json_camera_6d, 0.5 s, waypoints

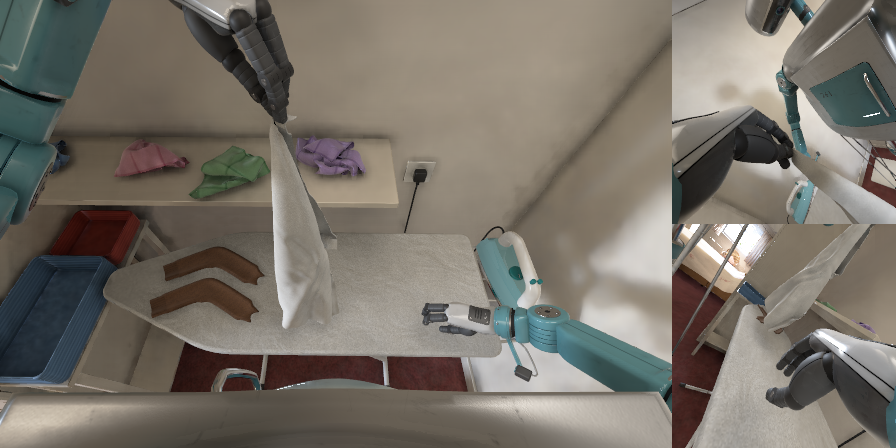R 237 237 708, -36 42 83, -86 -50 -12, 31, tips 15 24 125, 21 70 126, 4 70 125. L -67 -121 308, 32 68 66, -76 -23 60, 0, tips 15 -52 123, 21 -63 126, 5 -39 120. Base. Head 0 54. Camera 1696, 0 -58 -81
{"right": {"position": [0.237, 0.237, 0.708], "rotation": [-0.372, 0.754, -0.541, -0.856, -0.504, -0.115], "gripper": 0.031, "thumb": [0.015, 0.024, 0.125], "index": [0.021, 0.070, 0.126], "middle": [0.004, 0.070, 0.125]}, "left": {"position": [-0.067, -0.121, 0.308], "rotation": [-0.562, 0.694, -0.450, -0.765, -0.228, 0.603], "gripper": 0.000, "thumb": [0.015, -0.052, 0.123], "index": [0.021, -0.063, 0.126], "middle": [0.005, -0.039, 0.120]}, "base": [0.000, 0.000, 0.000], "head": [-0.001, 0.950]}

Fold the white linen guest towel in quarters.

{"right": {"position": [0.237, 0.238, 0.708], "rotation": [-0.372, 0.754, -0.541, -0.856, -0.505, -0.116], "gripper": 0.031, "thumb": [0.015, 0.023, 0.125], "index": [0.021, 0.070, 0.126], "middle": [0.004, 0.070, 0.125]}, "left": {"position": [-0.071, -0.120, 0.302], "rotation": [-0.780, 0.521, -0.348, -0.590, -0.425, 0.687], "gripper": 0.001, "thumb": [0.019, -0.077, 0.110], "index": [0.020, -0.040, 0.117], "middle": [0.005, -0.037, 0.119]}, "base": [0.000, 0.001, 0.000], "head": [0.000, 0.949]}
